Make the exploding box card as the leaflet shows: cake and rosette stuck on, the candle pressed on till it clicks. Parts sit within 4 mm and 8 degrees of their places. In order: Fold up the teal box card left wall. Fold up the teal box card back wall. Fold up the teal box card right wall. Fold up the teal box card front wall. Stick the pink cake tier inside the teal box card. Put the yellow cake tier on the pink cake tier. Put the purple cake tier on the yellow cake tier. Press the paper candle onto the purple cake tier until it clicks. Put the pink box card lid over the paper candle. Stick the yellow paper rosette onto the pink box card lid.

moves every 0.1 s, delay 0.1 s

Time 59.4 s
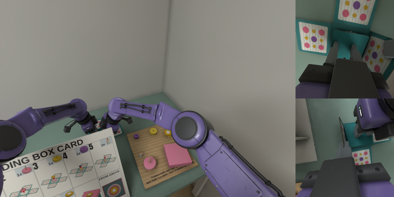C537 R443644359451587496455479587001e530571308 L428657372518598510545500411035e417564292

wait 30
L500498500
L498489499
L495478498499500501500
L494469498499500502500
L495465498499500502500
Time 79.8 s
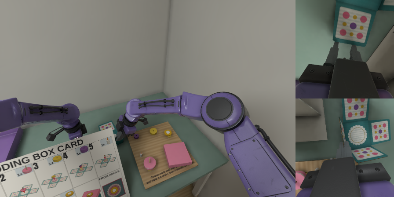C537 R463644355453588495451479585001e548559312 L418649351499600500551500414034e419543284

L520482511
L523485513
L526488515
R500500499500499500500 L528491516501500498500
L528497517503500495500
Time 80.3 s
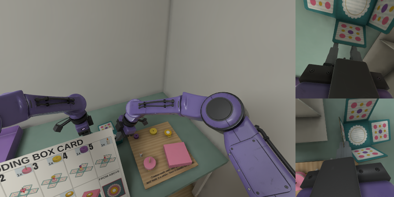C537 R462644355452588494451479585001e548559312 L427642356500600500551500414035e424542285

R500500500 L528503517505500492500
L526511516505500492500
L525518515505500492500
L522523513504500493500
L519525511504500494500
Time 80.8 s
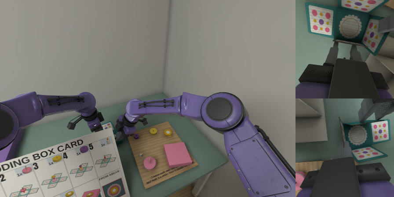C537 R462644355452588494451479584001e548559312 L439645363510599506551500414035e426547288

L514524508503499495500
L510522506503499496500
L506518504502500497500
L504513502
L502507501
